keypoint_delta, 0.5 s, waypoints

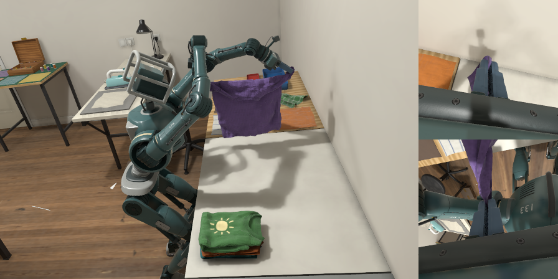R -134 544 1467, -18 91 38, -10 37 -92, 3. L 296 552 1450, 79 61 -5, -5 -1 -100, 4. Base. Camera 950, -7 51 86, 99 14 0

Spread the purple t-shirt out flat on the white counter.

R498477514504491516503497509 L504476518507491506506491497 B500500500
